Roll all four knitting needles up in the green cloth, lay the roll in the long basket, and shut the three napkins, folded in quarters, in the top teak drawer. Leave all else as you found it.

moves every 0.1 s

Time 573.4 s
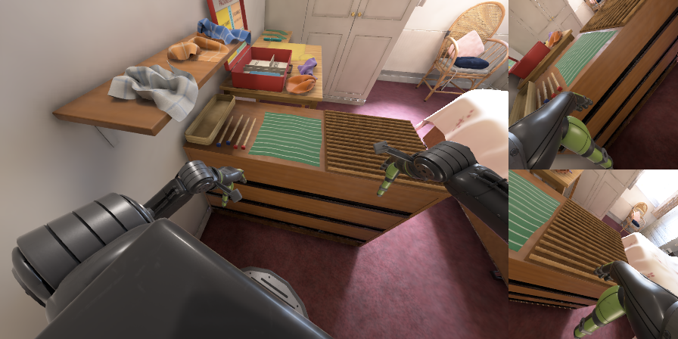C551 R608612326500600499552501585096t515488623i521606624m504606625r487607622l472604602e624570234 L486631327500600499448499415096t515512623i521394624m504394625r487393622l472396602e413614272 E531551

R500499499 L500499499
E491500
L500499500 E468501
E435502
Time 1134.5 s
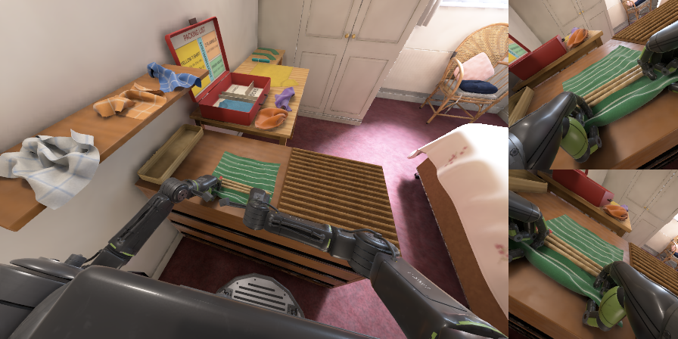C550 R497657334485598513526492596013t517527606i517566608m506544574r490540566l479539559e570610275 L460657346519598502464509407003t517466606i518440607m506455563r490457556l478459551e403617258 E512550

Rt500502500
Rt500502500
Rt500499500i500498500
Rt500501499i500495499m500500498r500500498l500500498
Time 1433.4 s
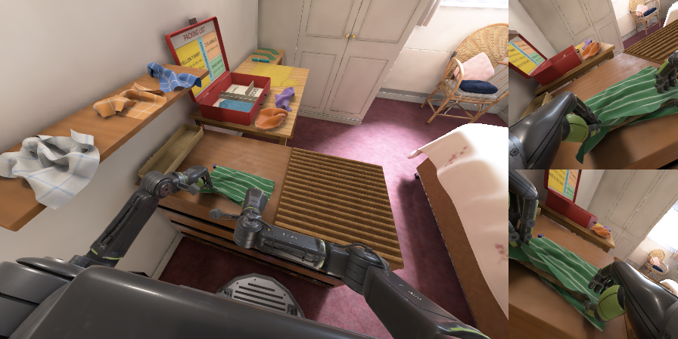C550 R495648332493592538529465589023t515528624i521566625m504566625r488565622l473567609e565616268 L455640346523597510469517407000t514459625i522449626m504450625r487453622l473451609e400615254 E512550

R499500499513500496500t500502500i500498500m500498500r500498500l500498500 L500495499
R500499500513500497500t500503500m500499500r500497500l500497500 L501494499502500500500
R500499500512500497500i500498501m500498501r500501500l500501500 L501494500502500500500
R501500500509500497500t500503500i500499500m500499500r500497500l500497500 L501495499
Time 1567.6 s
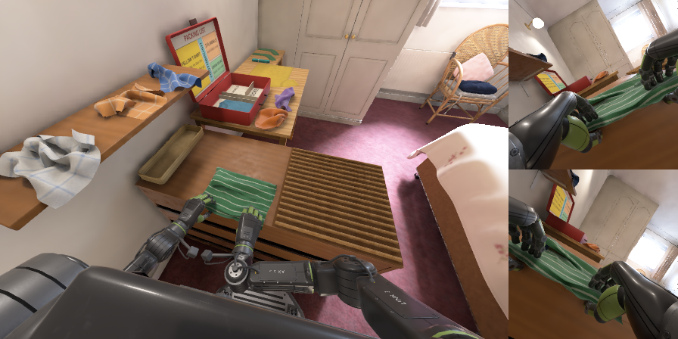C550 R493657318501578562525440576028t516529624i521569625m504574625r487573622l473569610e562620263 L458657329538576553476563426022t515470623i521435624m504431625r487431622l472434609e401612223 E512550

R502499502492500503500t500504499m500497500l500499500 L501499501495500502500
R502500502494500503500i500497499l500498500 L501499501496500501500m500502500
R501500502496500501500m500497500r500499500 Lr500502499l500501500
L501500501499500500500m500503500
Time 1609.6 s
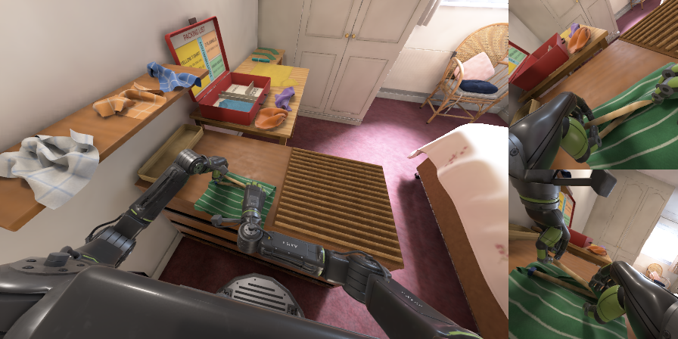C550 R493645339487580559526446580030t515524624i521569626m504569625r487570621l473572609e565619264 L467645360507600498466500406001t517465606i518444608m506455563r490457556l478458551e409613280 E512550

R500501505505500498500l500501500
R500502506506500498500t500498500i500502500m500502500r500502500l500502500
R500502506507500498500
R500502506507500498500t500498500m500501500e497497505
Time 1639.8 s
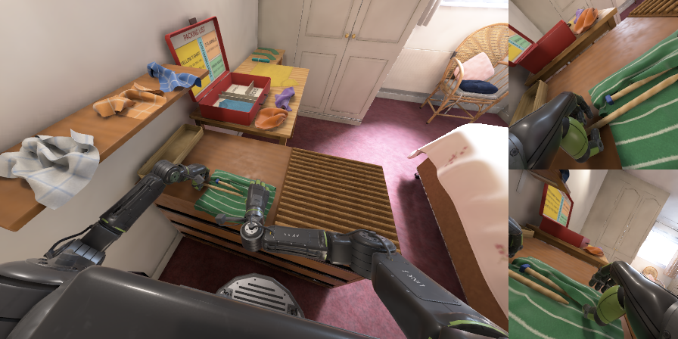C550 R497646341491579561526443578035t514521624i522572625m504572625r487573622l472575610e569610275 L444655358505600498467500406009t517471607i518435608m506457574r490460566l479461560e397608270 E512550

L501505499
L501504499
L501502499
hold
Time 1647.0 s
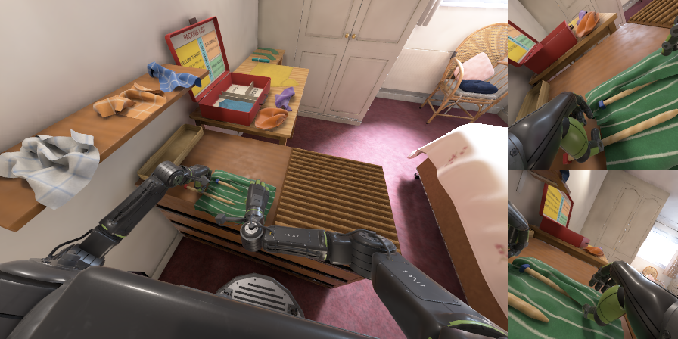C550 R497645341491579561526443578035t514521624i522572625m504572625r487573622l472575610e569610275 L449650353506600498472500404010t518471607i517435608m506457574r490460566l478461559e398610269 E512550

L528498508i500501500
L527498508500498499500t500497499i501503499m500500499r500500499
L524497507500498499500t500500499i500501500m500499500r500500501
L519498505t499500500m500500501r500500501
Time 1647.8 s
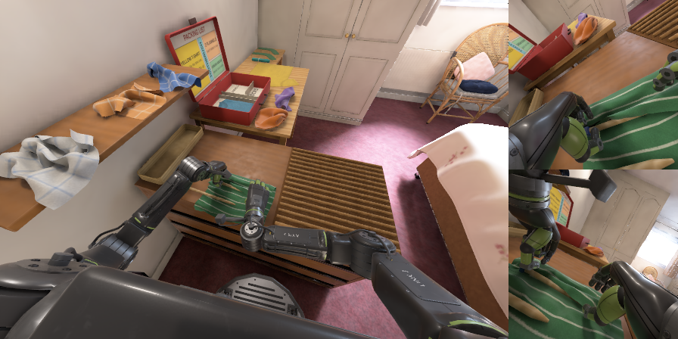C550 R497646341491579561526443578035t514521624i522572625m504572625r487573622l472575610e569610275 L466649358507600498477500403008t518470607i518436608m506457574r490460566l478460559e411616276 E512550

hold
L501501499501500500500
L502503499503500500500t500499500i500501500
L503505499504501500500
L503505499505501500500t500499499
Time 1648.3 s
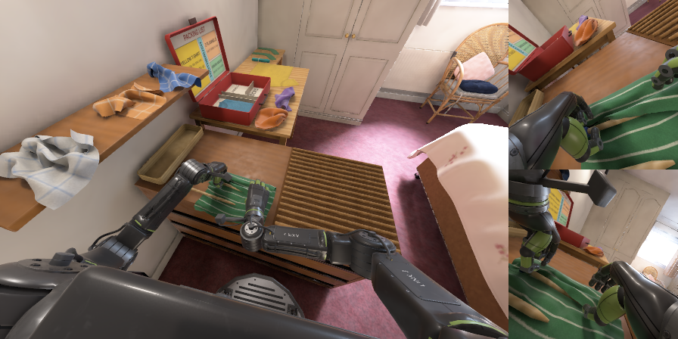C550 R497646341491579561526443578035t514521624i522572625m504572625r487573622l472575610e569610275 L466650358507600501477503403007t518469607i518437608m506457574r490460566l478460559e411616274 E512550

L503505499504501500500
L502505499504501500500
L501504499503500500500
L501504499502500499500
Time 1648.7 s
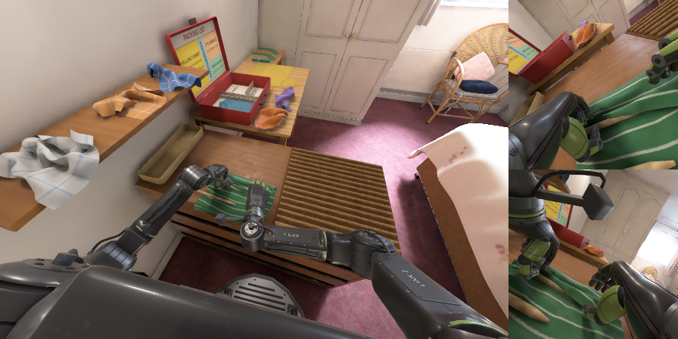C550 R497646341491579561526443578035t514521624i522572625m504572625r487573622l472575610e569610275 L467653358507600507475508404006t518468606i518437608m506457574r490460566l478460559e411617272 E512550

L501503500502500499500t500500501
L500503499
L500502499501500500500
L500503499501500500500
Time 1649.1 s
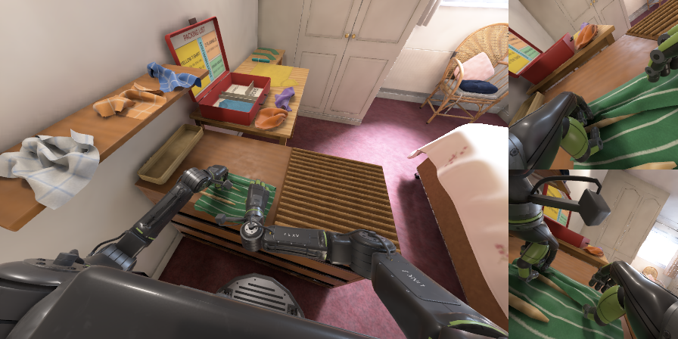C550 R497645341491579561526443578035t514521624i522572625m504572625r487573622l472575610e569610276 L467654358508599509475511404006t518469607i518437607m506457574r490460566l478460559e411618270 E512550

L500504499
hold
L500504498
hold
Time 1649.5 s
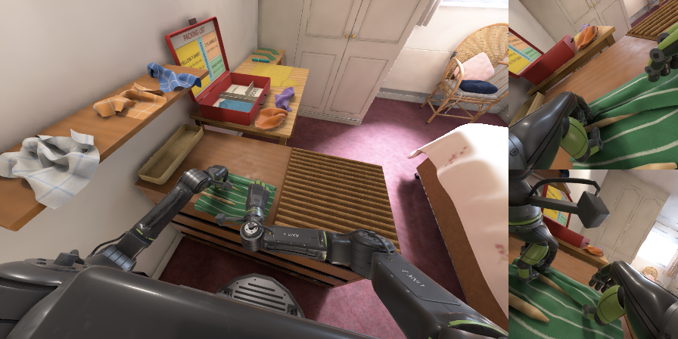C550 R497645342491579561526443578035t514521624i522572625m504572625r487573622l472575610e569610276 L467655359509599511475513404006t518469607i518438607m506457574r490460566l478460559e411618270 E512550

hold
Li500498503
hold
Lt500495499i500504501
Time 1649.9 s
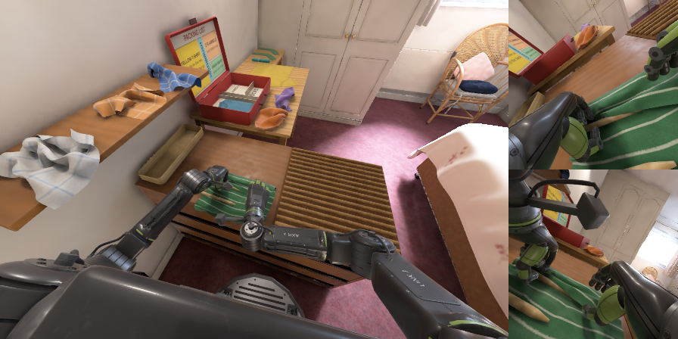C550 R497645342491579561526443578035t514521624i522572625m504572625r487573622l472575610e569610276 L467655359509599511475513404006t518468607i518438608m506457574r490460566l478460559e411618270 E512550

hold
Li500505500
Lt500502500i501505500
Li500501500
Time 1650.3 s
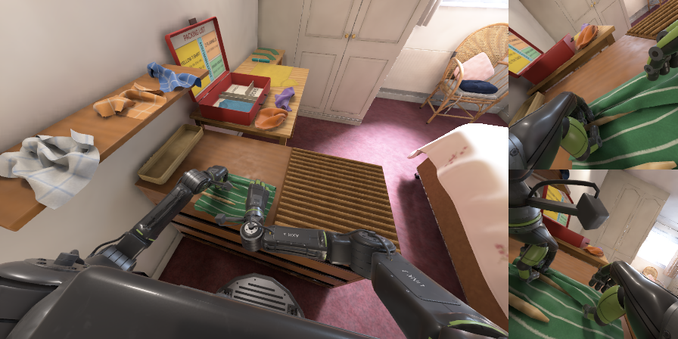C550 R497645341491579561526443578035t514521624i522572625m504572625r487573622l472575610e569610276 L467655359509599511475512404001t518466607i518443608m506457574r490460566l478460559e411618270 E512550

Lt500495497i501504497m500500499r500500498l500500499
Li501505497m500500497r500500497l500500498
Li500504498r500500497l501500497
Li501505498m500500497r500500497
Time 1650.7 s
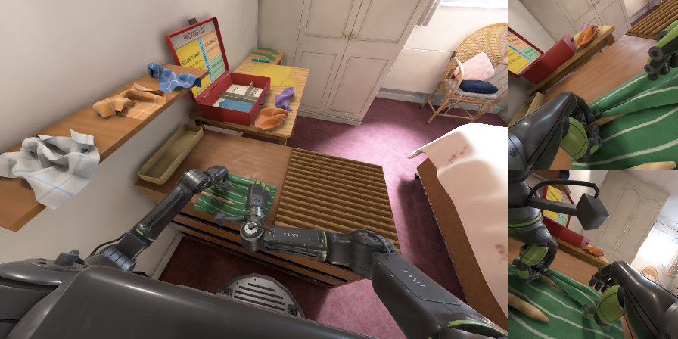C550 R497645341491579561526443578035t514521624i522572625m504572625r487573622l472575610e569610276 L467655359509599511475512404001t518466606i519443607m506457572r490460564l479460557e411618270 E512550

Lt501493497m500500497l500499498
Li501506497m500500497r500499498l500499498
Lt501492496i501507497m500500497r500499498
hold
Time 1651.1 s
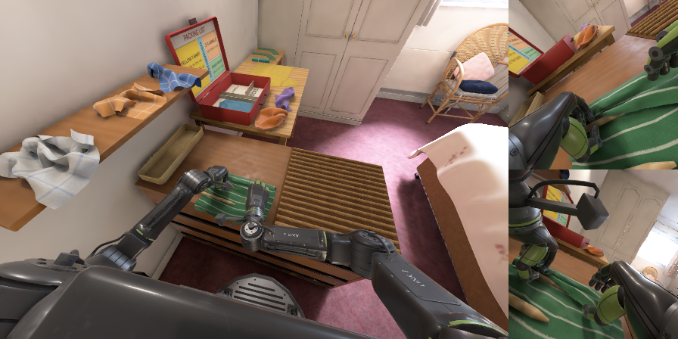C550 R497645341491579561526443578035t514521624i522572625m504572625r487573622l472575610e569610276 L467655359509599511475512404001t518466606i519443607m506457569r490460561l479459555e411618270 E512550

Lt501491495i502508496m500499498r500499498l500500499
Lt501490495i502509496m500499498l500500498
hold
Lt501488494i501510494m500500499r499499498
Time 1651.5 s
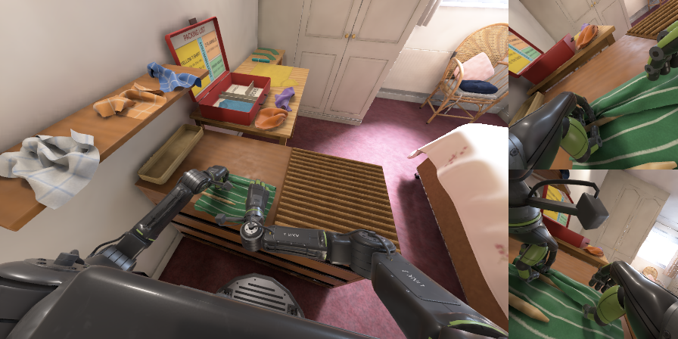C550 R497645341491579561526443578035t514521624i522572625m504572625r487573622l472575610e569610276 L467655359509599511475512404001t518466606i520444607m506456566r490459559l478459553e411618270 E512550

Li500510494m500500499l500499499
L500501499t501487493i500511494m500500498
L500499500t502486493r500499499l500499499
L500496500r500499499
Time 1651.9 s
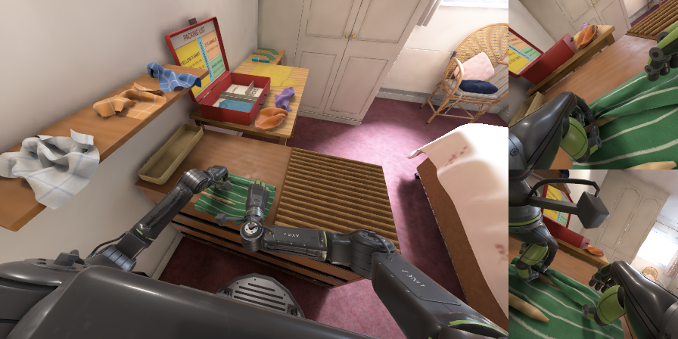C550 R497645341491579561526443578035t514521624i522572625m504572625r487573622l472575610e569610276 L467655358508599510475512404001t517466607i519444606m506456564r490458557l478458552e411618270 E512550

L501494499500501500500m500499499r500499499
L501492499501501500500i502511494
L501491499
L502491499500501500500
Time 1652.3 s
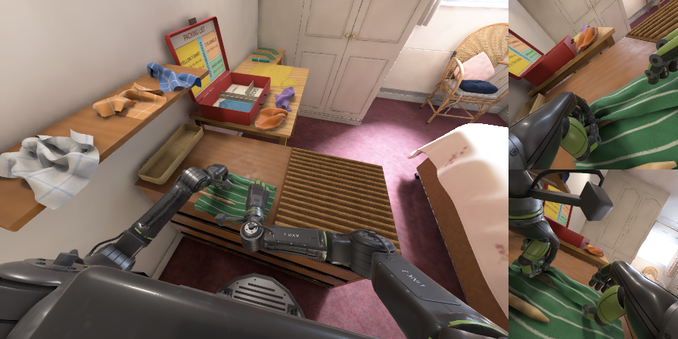C550 R497645341491579561526443578035t514521624i522572625m504572625r487573622l472575610e569610275 L467652358508599511474512404000t518460604i520449605m506455563r490457557l478458551e410618270 E512550

L502491499t501491495i501507496r500500499
L501492500500501500500i501507497
L501492500t499499502i499501502m500502512r500503510l501503508
L501492499500501500500t500498502i500500503
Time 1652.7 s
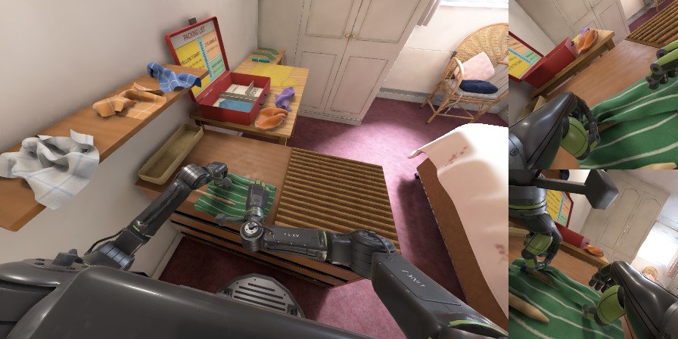C550 R497646341491579561526443578035t514521624i522572625m504572625r487573622l472575610e569610275 L467649359509599510473512404000t518460605i519449606m507456566r490458559l478459553e410617272 E512550

L501493499t500500501i500499501
L500495500t501493496i501505497m500499500r500499500l500500501
Lt501496497i501504498m500500497r500500497l501500497
Lt500497498i500503499m500500497r500500497
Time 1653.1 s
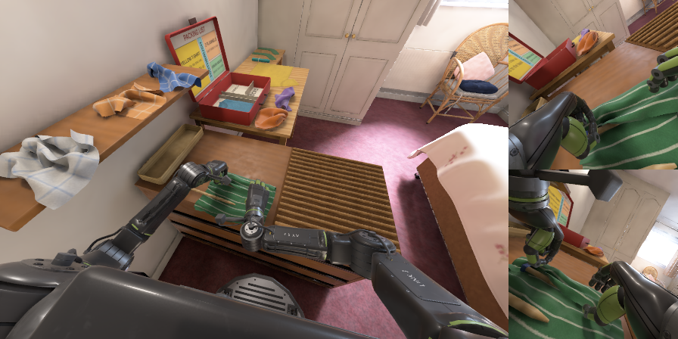C550 R497646341491579561526443578035t514521624i522572625m504572625r487573622l472575610e569610275 L467648359509599510472512405000t517459606i519449607m507456573r490459565l479461559e409616272 E512550

Ri499501500m500501500 Li500502499m500500498r500500498
R502498498499500500500 L501496498t501499499i500500499l500499500
R503496498497500501500t501499500i500501500m500501500r500501500l500501500 L500493497501501499500t501502499i500496500m500500502r500500502l500500502
R505495498496501501500 L500491496501502498500t500506500i499492501
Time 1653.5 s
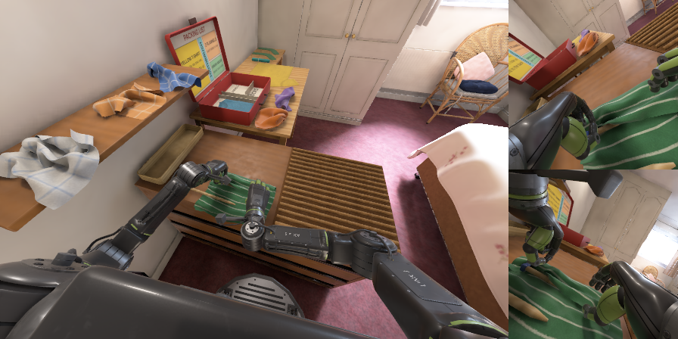C550 R497645341491580559526445579037t515521624i521573625m504573625r487573622l472575610e570610275 L467646358509599510472513405000t518461606i519447607m507456571r490460563l479461557e409616272 E512550

R505495497495501501500t500499500i500501500m500501500r500501500 L500491494501502498500t500504500i499494501r500500502l500500502
R506495497494500501500r500501500 L500489494502502498500t500506500i499493500m500500502r500500502l500500502
R506495497493500501500t500499500i500501500m500501500r500501500l500501500 L500489494502502498500i499495500
R507495497493501501500 L500489494501502498500t500506501i499495500
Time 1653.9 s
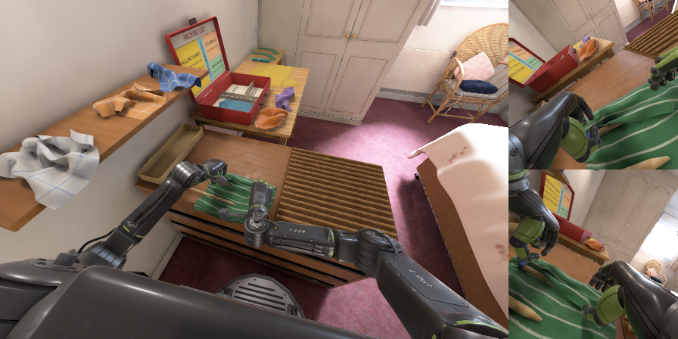C550 R500644340490585551527453584039t515520624i521574625m504574625r487574622l472576610e573609276 L467643356513598512470516406004t518467606i518438608m507457574r490460566l479461560e406615270 E512550

R507494498493501501500t500498500i500501500m500501500r500501500l500501500 L500489494501501497500t500505501i499496500
R508494499493501501500 L499490494502501497500
R509494499492501501500i500501500m500501500r500501500l500501500 L499491493502501497500t500503500i500497500
R510494499490501500500i500501500r500501500 L499491492502501496500
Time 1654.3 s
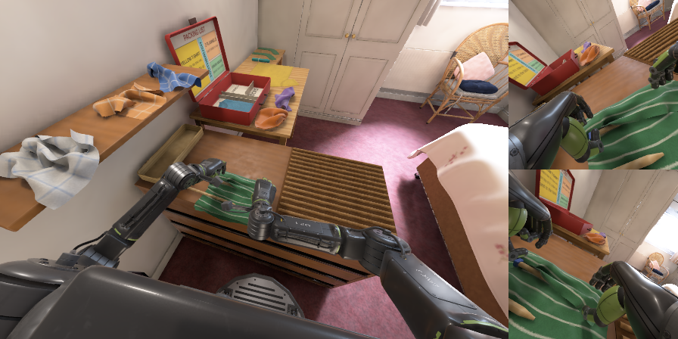C550 R502642339489590543529462588041t515519624i521574625m504575625r487575622l472577610e575607276 L467639354517598514469519407011t517472607i517435608m507457574r490460566l479461560e403614268 E512550

R511494501490501500500t500499500i500502500m500501500r500501500l500502500e508491506 L499490492502501496500t500502500i500498500
R511494502490501501500i500501500r500501500 L499491492502501496500
R511494502490500501500t500498500i500501500m500502500r500501500 L499492493502500496500t499502500i499498500
R510495501492500500500r500501500 L499493494502500497500
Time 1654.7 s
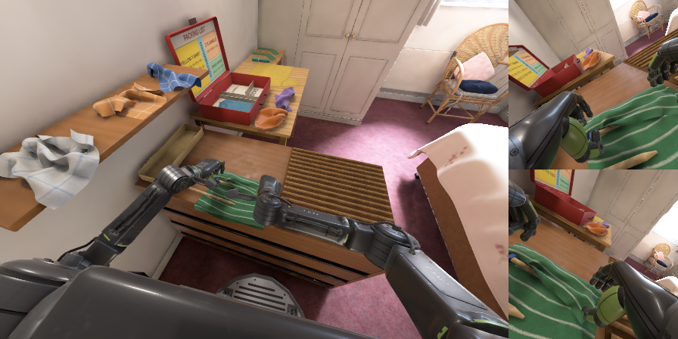C550 R507640339489596527530478593044t515518624i521576625m504576625r487576622l472579610e578604278 L466635351524596517469524408015t517474607i517432608m507457574r490460566l479461560e400613264 E512550

R508496501494501500500 L500494495502501497500
L500496497
R502498499499500500500
R501499499
